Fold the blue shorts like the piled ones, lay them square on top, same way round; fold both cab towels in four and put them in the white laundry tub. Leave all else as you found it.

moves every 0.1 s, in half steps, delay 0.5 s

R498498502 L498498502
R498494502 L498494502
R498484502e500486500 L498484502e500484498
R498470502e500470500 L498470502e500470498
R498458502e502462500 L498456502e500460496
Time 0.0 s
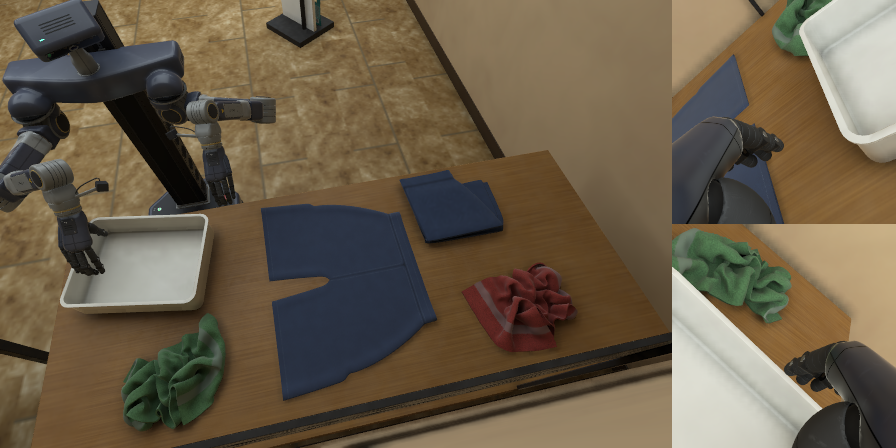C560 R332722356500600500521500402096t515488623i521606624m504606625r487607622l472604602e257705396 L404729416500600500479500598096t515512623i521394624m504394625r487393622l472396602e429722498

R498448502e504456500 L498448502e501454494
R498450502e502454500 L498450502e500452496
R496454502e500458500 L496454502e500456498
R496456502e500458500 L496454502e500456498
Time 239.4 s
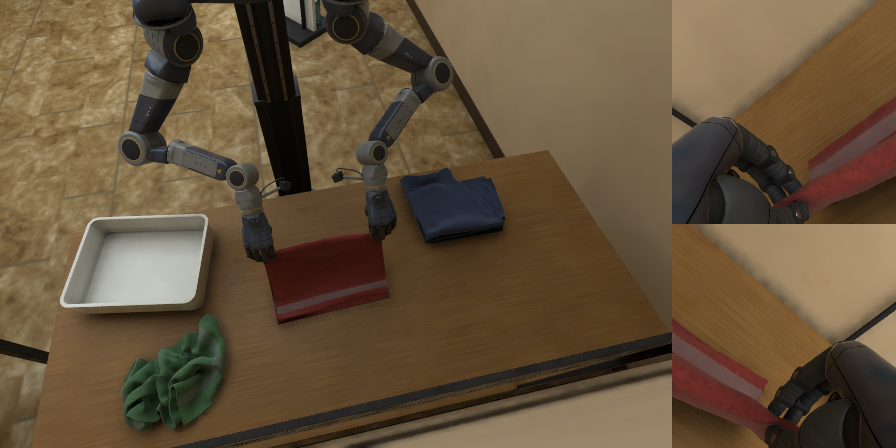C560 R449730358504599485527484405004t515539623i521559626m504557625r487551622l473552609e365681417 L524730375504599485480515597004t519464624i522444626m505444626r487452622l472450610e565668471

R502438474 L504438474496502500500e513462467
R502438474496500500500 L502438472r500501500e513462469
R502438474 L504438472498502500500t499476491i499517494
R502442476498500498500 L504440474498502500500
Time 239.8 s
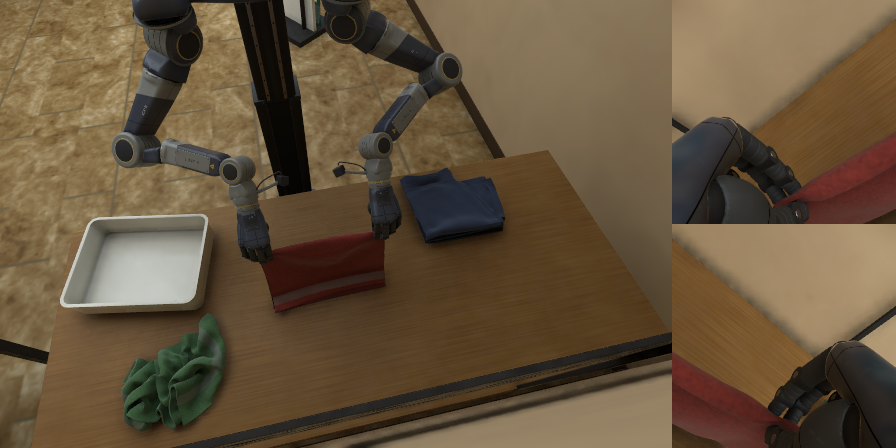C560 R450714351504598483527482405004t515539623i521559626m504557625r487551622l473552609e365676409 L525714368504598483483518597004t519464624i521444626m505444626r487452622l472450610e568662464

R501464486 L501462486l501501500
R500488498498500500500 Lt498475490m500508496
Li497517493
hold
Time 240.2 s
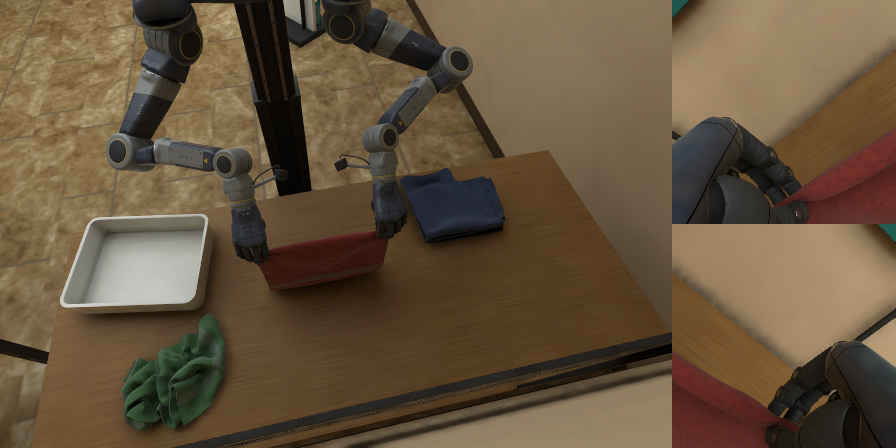C560 R451702346504598481526480405004t515539623i521559626m504557625r487551622l473552609e367671402 L526702362504598481484520597004t519464624i521444626m504445626r487452622l472450610e571653458

hold
hold
hold
hold
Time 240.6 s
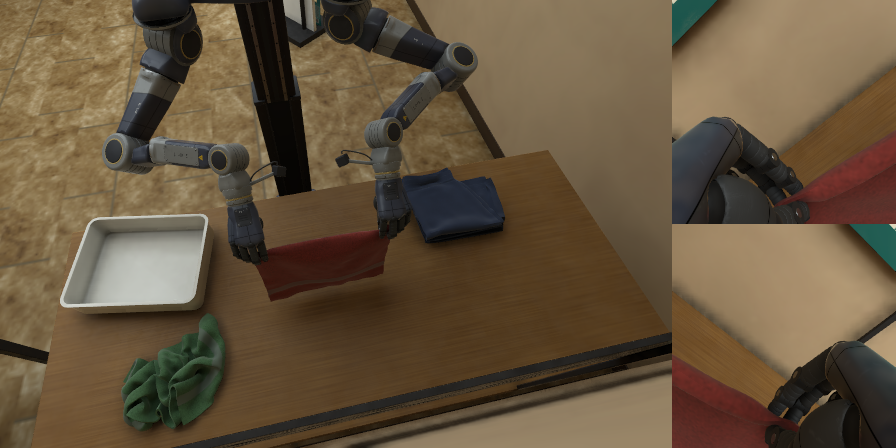C560 R452694342504598480526479406004t515539623i521559626m504557625r487551622l473552609e368668398 L527694358504598480485520597004t520464625i522445627m504445626r487453622l473451610e573649454

hold
R498498502 Le492520501
Le479554510
Le469576515
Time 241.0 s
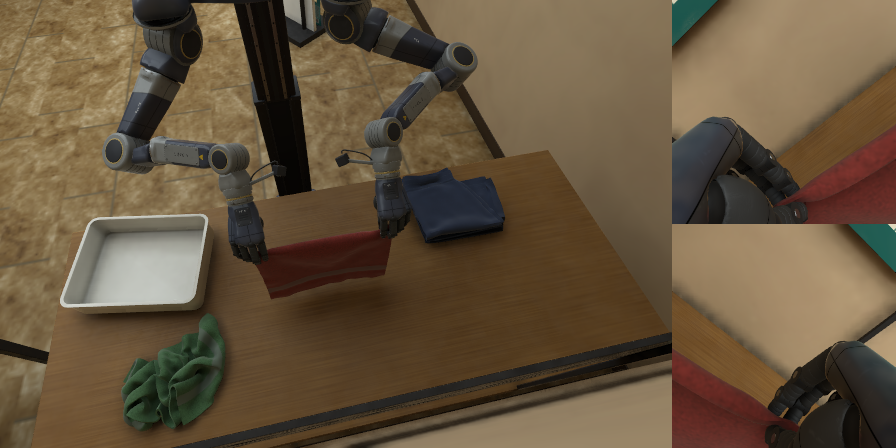C560 R452694342504598479526479406004t515539623i521559626m504557625r487551622l473552609e368668398 L527694358504598480485520597003t518463625i519444627m503445626r487453622l473451610e573649454

Le461578513
Le455576510
Le449572508
Le446566503
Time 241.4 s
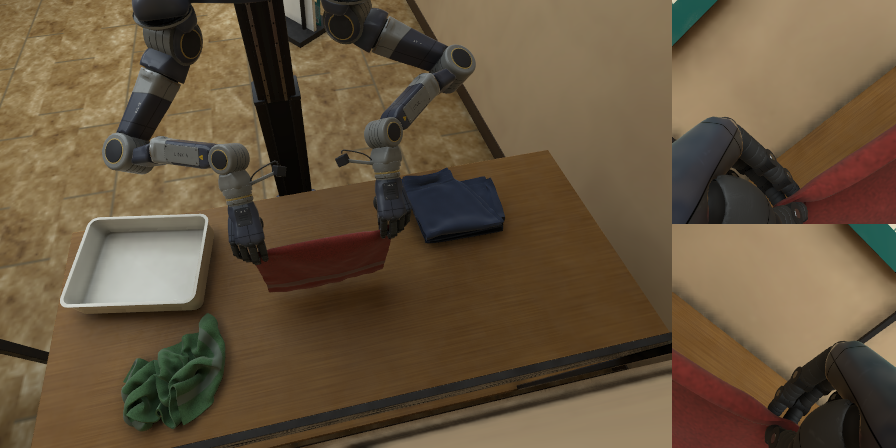C560 R452694342504598479526479406004t515539623i521559626m504557625r487551622l473552609e368668398 L527694358504598480485520597003t518463625i519444627m503445626r487453622l473451610e572651455

Le442560501
Le440556499
Le438550497
Le438544495
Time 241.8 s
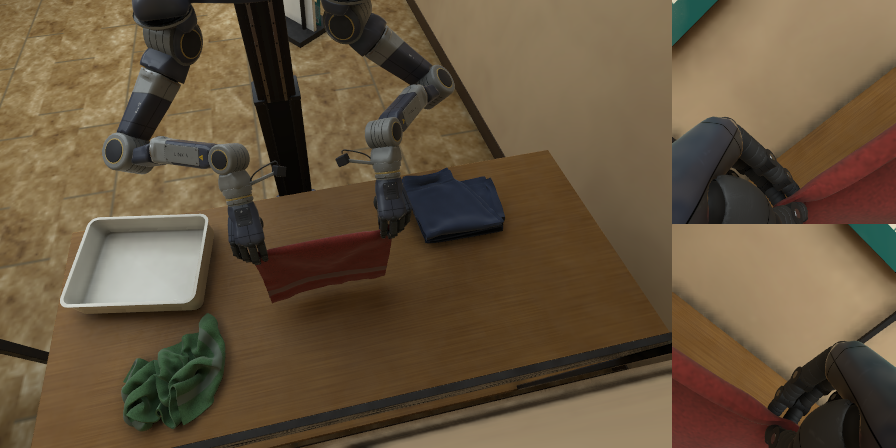C560 R452694342504598479526479406004t515539623i521559626m504557625r487551622l473552609e368668398 L527694358504598480485520597003t518463625i519444627m503445626r487453622l473451610e564667458

L500498500498498498500e440536495
Le442530493
Le445526491
Le449522492
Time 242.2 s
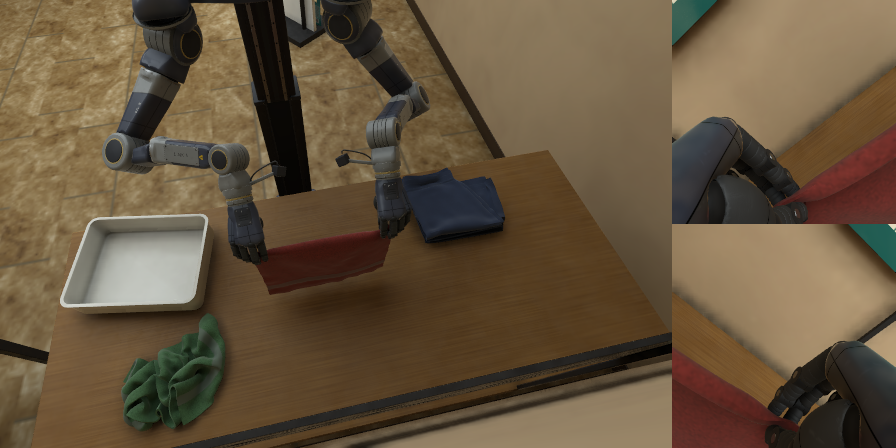C560 R452694342504598479526479406004t515539623i521559626m504557625r487551622l473552609e368668398 L527694358504598480485520597003t518463625i519444627m503445626r487453622l473451610e551681460

Le453518490
Le457514490
Le459512490
L500498504500500500500e465508491
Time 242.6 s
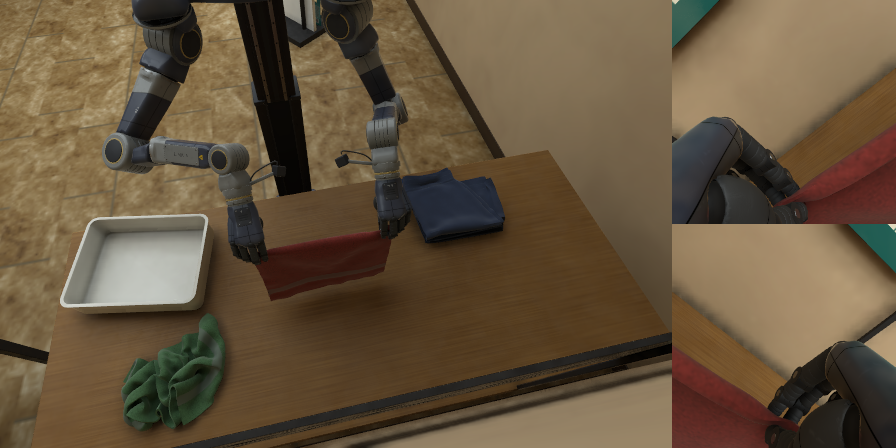C560 R452694342504598479526479406004t515539623i521559626m504557625r487551622l473552609e368667398 L527694358505598480484521597003t518463625i519444627m503445626r487453622l473451610e537690459

Re513524513 Le480504494
Re526550530
Re535556537
Re539554537
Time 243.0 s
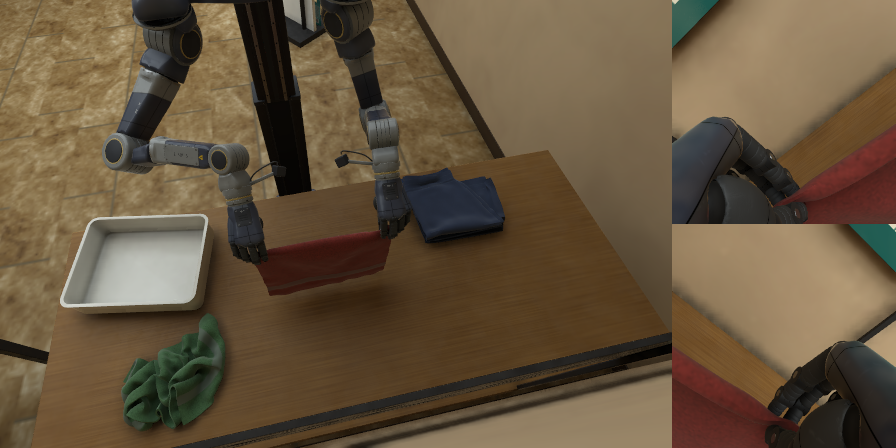C560 R452694342504598479526479406004t515539623i521559626m504557625r487551622l473552609e368668398 L527694358505598479484521597003t518463625i519444627m503445626r487453622l473451610e526694457

Re541548538
Re543544536
Re543538536
Re543532534
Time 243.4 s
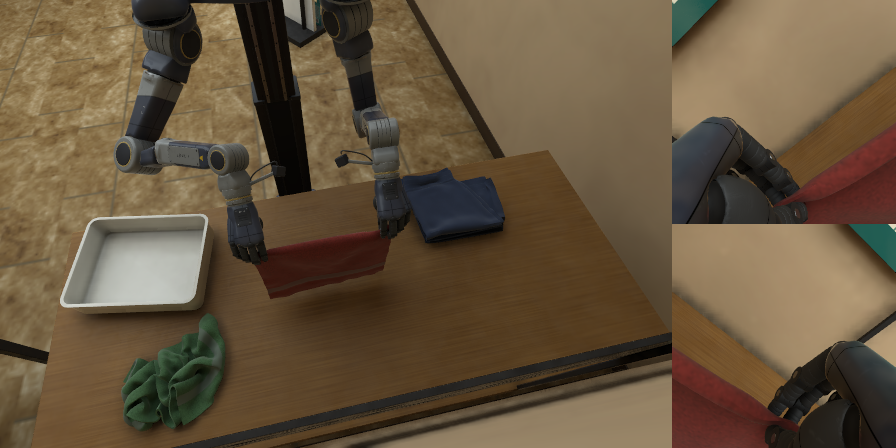C560 R452694342505598480526479406004t515539623i521559626m504557625r487551622l473552609e370673402 L527694358505598480485521597004t518463625i519444627m503445626r487453622l473451610e521696456

R498500502e541528532 L500502504
R495522510e525526540 L495522510
R493544517e510526551 L493542517
R487546533 L489546533
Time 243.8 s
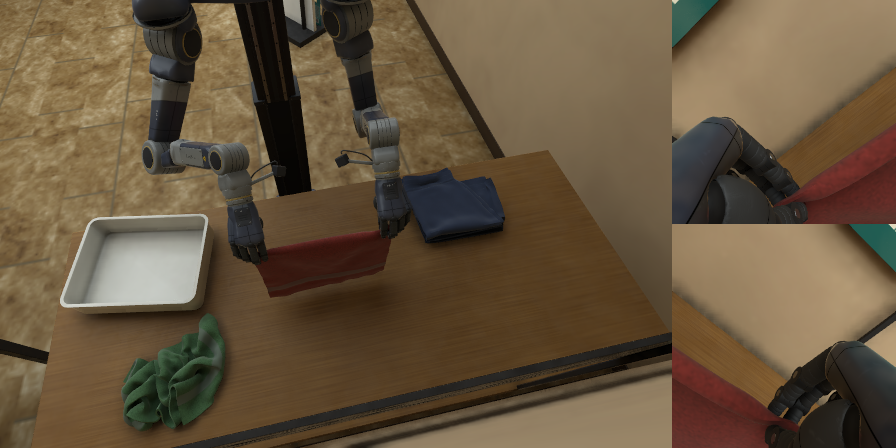C560 R452694342504598480526479406004t515539623i521559626m504557625r487551622l473552609e379684410 L527694358505598480485521597003t518463625i519444627m503445626r487453622l473451610e521696456

R484542551500502500500 L486542549500500500500
R483540559 L485540557502500500500
R485540559502500500500 L485538559
R487538555 L485540557
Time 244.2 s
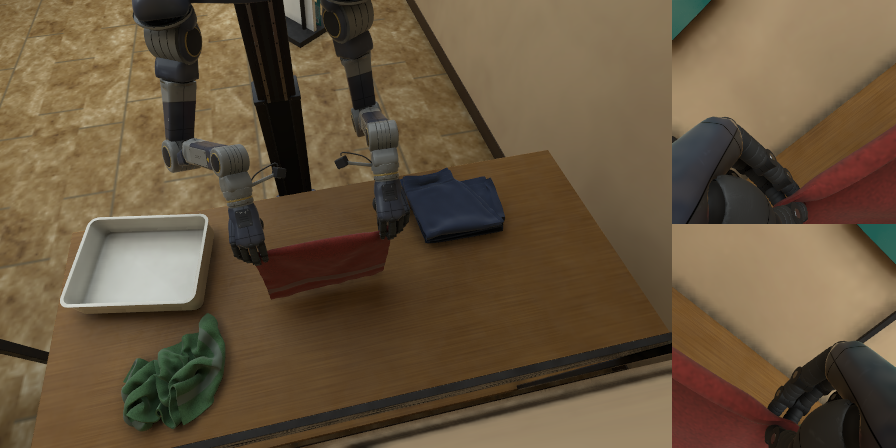C560 R451698343504598480526479406004t515539623i521559626m504557625r487551622l473552609e387691418 L526698359505598480485521597003t518463625i519444627m503445626r487453622l473451610e520696458

R487538555 L487542555502500500500
R485544553502500502500 L487544555
R487548553 L487546555502500500500
R487550553502500500500 L487548553504500500500
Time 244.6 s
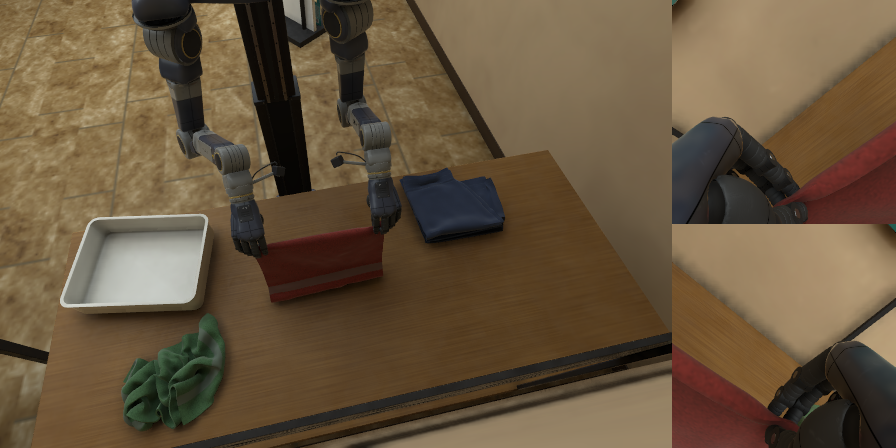C560 R448707352504598480525479405004t515539623i521559626m504557625r487551622l473552609e391698438 L524707368504598480485520597003t518463625i519444627m503445626r487453622l473451610e509699471

R487550553504500500500 L488548551
R487550553 L488550551502500500500
R487550553e501468560 L487550553
R487550553502500502500e484472551 L487550553502500500500
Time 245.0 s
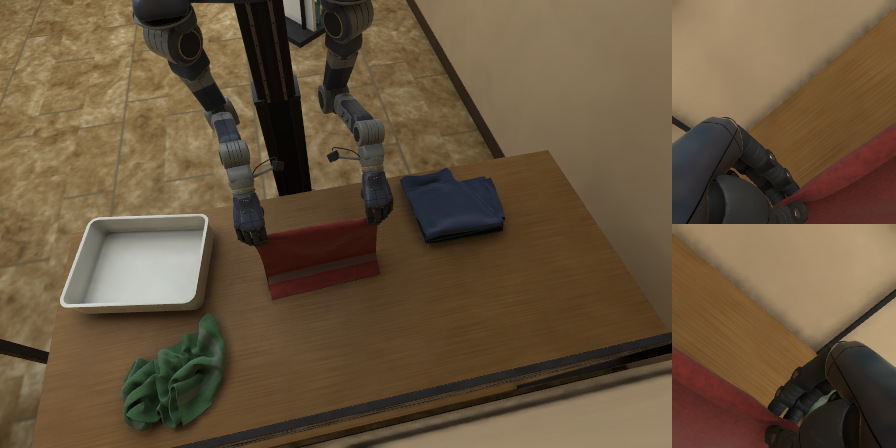C560 R445717365504598481526481405004t515539623i521559626m504557625r487551622l473552609e405698465 L520718382504598481485519597004t518463625i519444627m503445626r487453622l473451610e494698484

R487548553 L487548553504500500500e484472545
R488544549504500500500 L490544547e494478542
R490540543 L492540544502500500500
R493538540502500500500 L492538542502498502500
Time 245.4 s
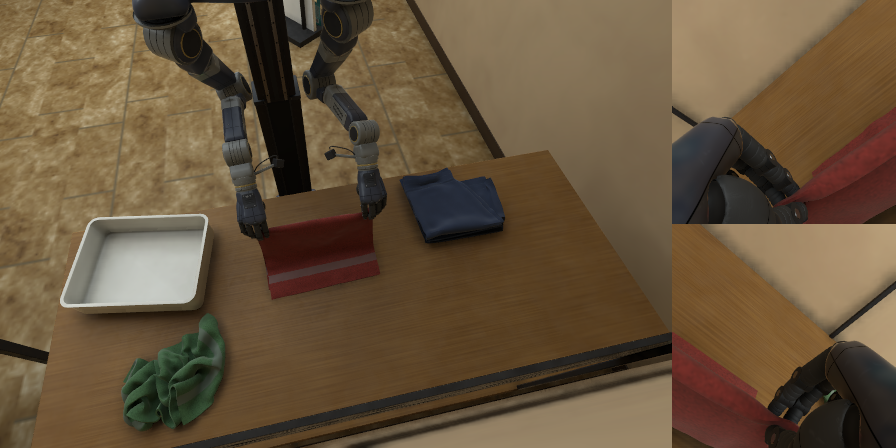C560 R443729377504599483526483405004t515539623i521559626m504557625r487551622l473552609e414690483 L518729393504599483485517597004t518464625i519444627m503445626r487453622l473451610e482692495

R491538539502500500500 L490538541
R490538541502500500500 L490538541504500500500
R490538541504500502500 L490538541
R490538541 L490538541502500500500
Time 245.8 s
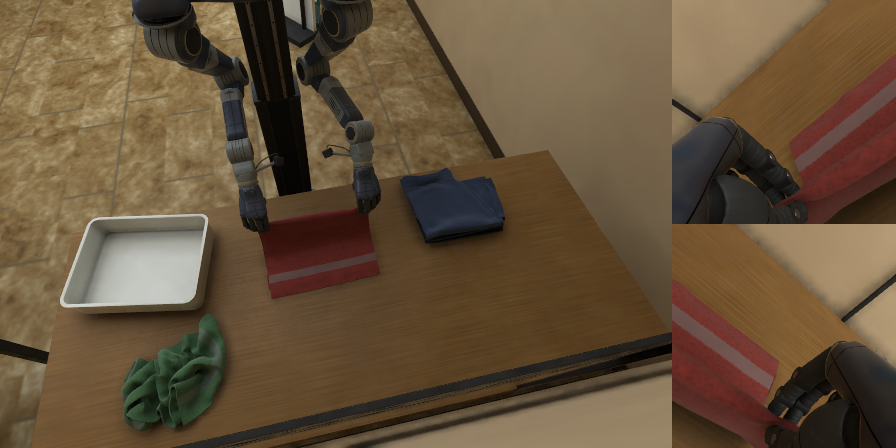C560 R440739388503599485526485405004t515539623i521559626m504557625r487551622l473552609e412684494 L516739404504599485485515598004t518464625i519444627m503445626r487453622l473451610e477686505

R491538539502500500500 L493538540
R491534531 L493534532502500500500
R494528522504500500500 L494528522504500500500
R496526518 L494524518
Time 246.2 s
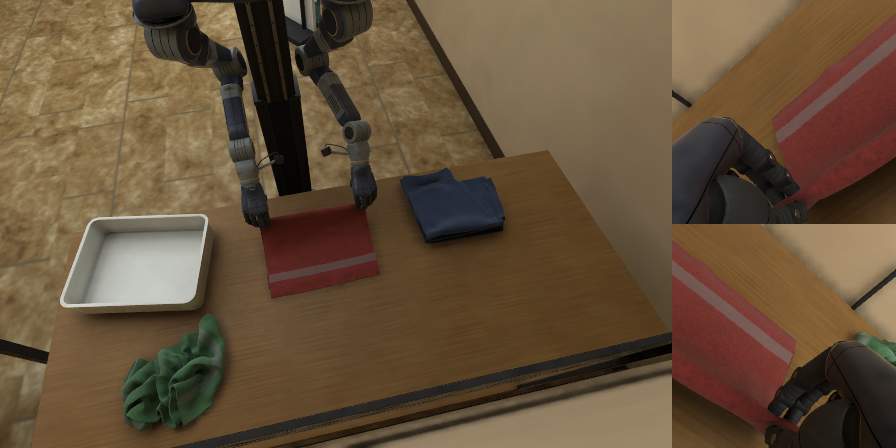C560 R438748397503599487526486404004t515539623i521559626m504557625r487551622l473552609e411679500 L514748413503599487485513598004t518464625i519444627m503446626r487453622l473451610e476682511

R496524518504500500500 L496524518504500500500
R494524518 L496526518
R494524518502500502500 L497524516504500500500
R497514512 L497514512
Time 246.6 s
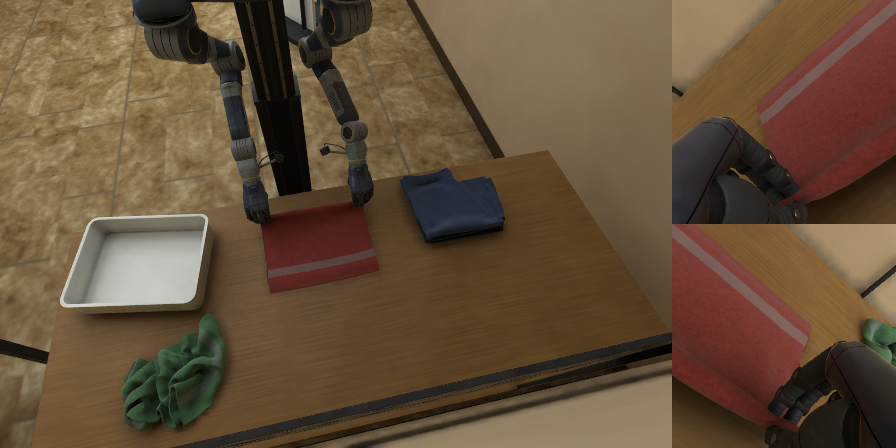C560 R437756405502599488526488404004t515539623i521559626m504557625r487551622l473552609e409676504 L512756421502599488485512598004t518464625i519445627m503446626r487453622l473451610e479679517

R500504504502500500500
hold
hold
hold
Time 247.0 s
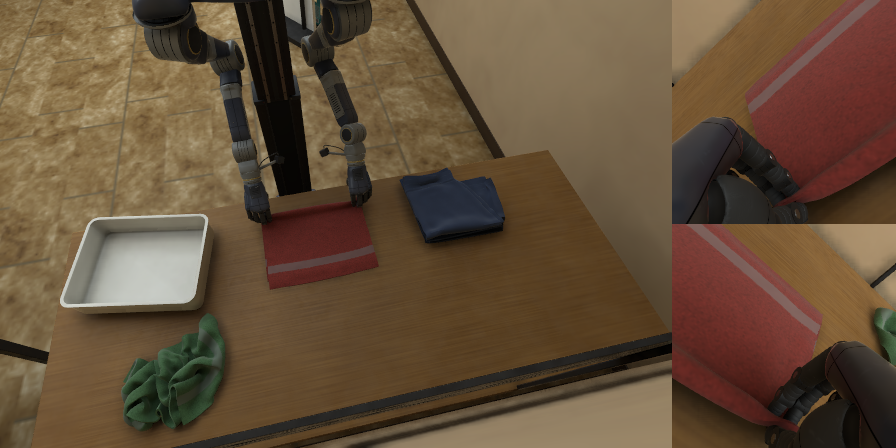C560 R436761409502600491526490404004t515539623i521559626m504557625r487551622l473552609e409676504 L511761425502600490485510598004t518464625i519445627m503446626r487453622l473451610e481678519

hold
R500502500
R500502498
hold
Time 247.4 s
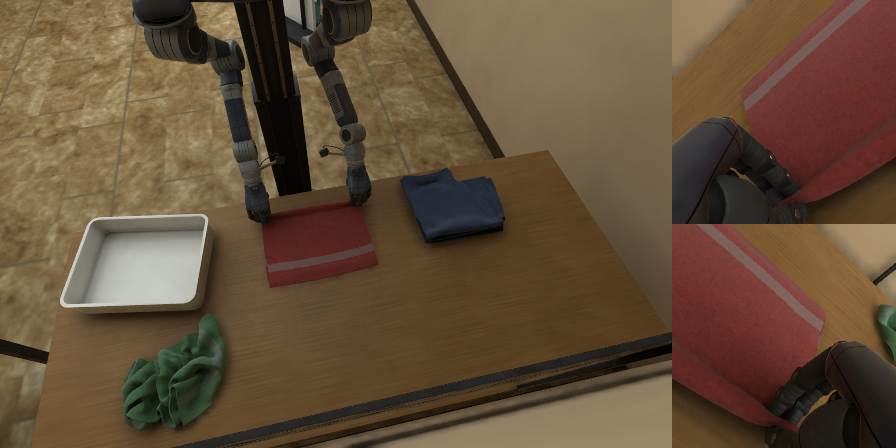C560 R436763410502600491526491404004t515538624i521559626m504557625r487550622l473552609e409676504 L511763426502600492485509598004t518464625i519445627m503446626r487453622l473451610e481678519

hold
R500500502 L500500502
R500500504t501510496i499493497m500501499r499508501l498507502 L499500506t499486494i502507497m501499499r499492502l497492502
R498500506t500486501i500513500m500518501r499522502l497522503 L499500506t497510500i502485501m500481501r498473503l496477503
R498498506t500469501i500526500m500530501r499532501l499533500 L498500506t497529500i501474500m500470500r499462501l498465500
R499498506t500466501i500524500r501531498l501529497 L498498506t497533500i500469499r500468498l502472498
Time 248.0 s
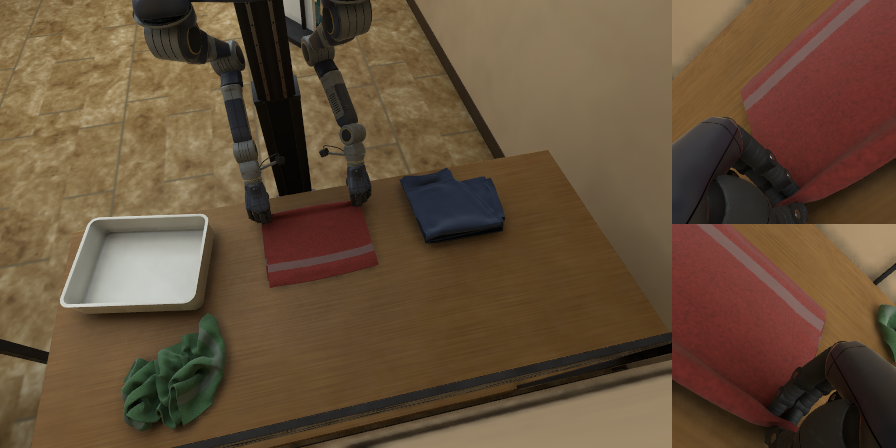C560 R436763410502600491526491404004t515538624i521559626m504557625r487550622l473552609e409676504 L511763426502600492485509598004t518464625i519445627m503446626r487453622l473451610e481678519

R499498506i500519499m500516499l502516497 L498498506m500484499r502483497l502483497
R498498506t500491499l502506498 L498498506t500509499m500491499r502493498l503491497
R498498504i500504499l501503499 L498498504l501494498
R500492504 L500492504l501496499
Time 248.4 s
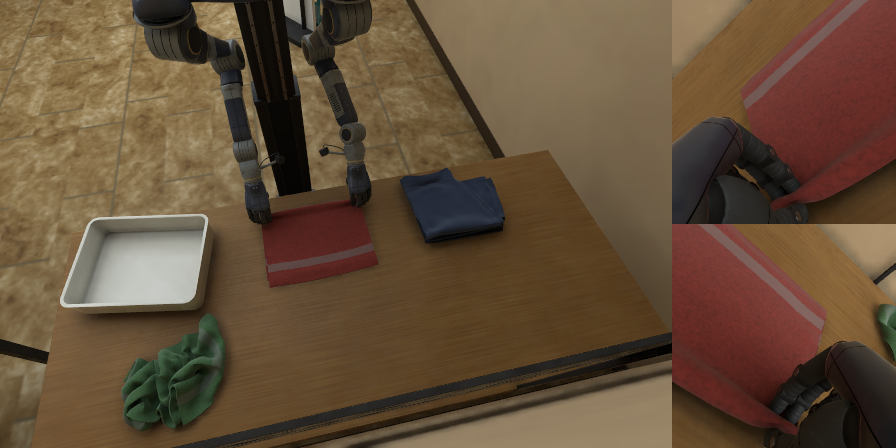C560 R436763411502600491526491404019t515532624i521566626m504567626r486565624l470567612e409675504 L511763427502600492485508598017t517468624i521437627m504434626r486435625l469435613e481678520

R500486504 L500484504l500499500
R498482506 L498482504l501500500
R498478504 L498480504
R498466496 L502464496
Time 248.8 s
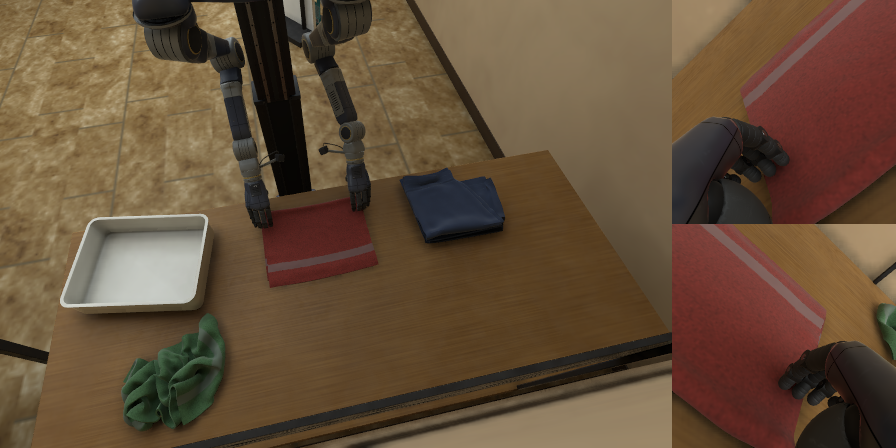C560 R435762412502600491526491404070t515504624i521590626m504589625r487590621l472589609e409674505 L511762428502600492485508598070t515496624i521411626m504411625r488410622l472411609e481677521

R499450488 L507448489
R497442484 L509442487e475492492
R494442477 L511444485e477498490
R483446458502492500500 L522452478502498502500e486514479
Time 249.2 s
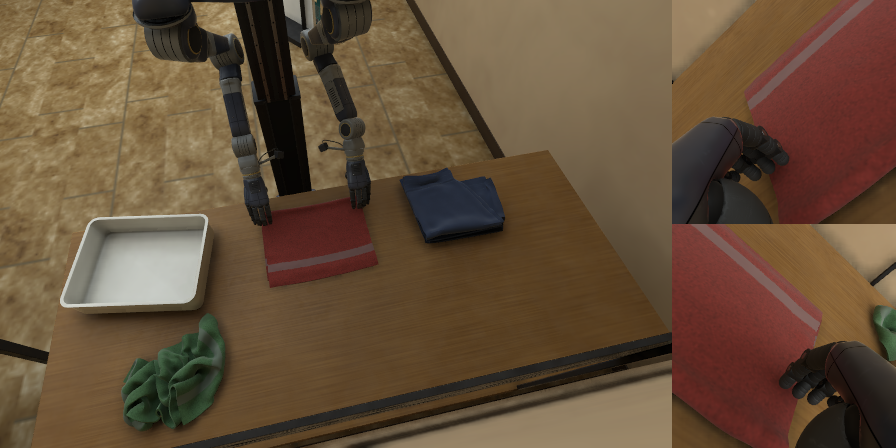C560 R435759413502600491526491404071t515504624i521590625m504589625r487590621l473590609e409673507 L510759429502600492485508598071t515496624i521411626m503410625r488410622l473408608e480675522

R473446440504484502500 L535458471504496502500
R470444429506482502500 L541460467506496501500
R470444427506482501500 L541462465506498501500
R472444427506480501500 L543462467506498502500
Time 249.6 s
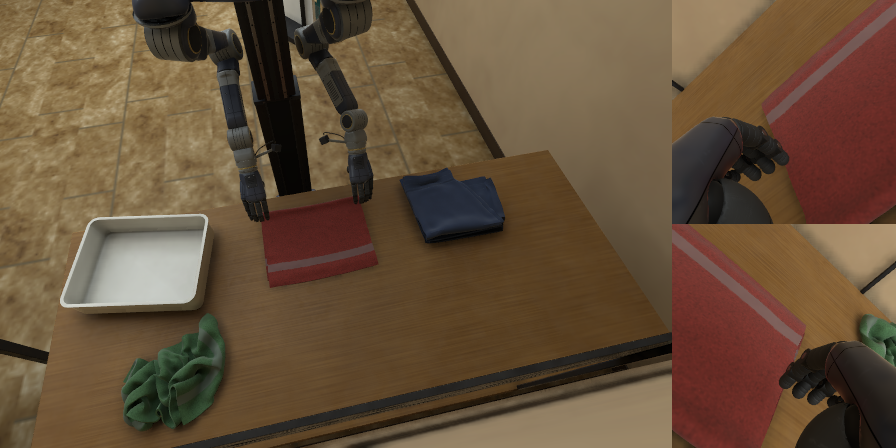C560 R435748410502600491526491404071t515504624i521590625m504589625r487590621l473590609e408670509 L512748427502600492485508598071t515496624i521411626m503410625r488410622l473408608e476673521

R472444429506480502500 L543462469506496502500
R472444431506482502500 L543462469504496500500
R471448437504484502500 L539464471504496500500
R481468462502490502500 L523478484
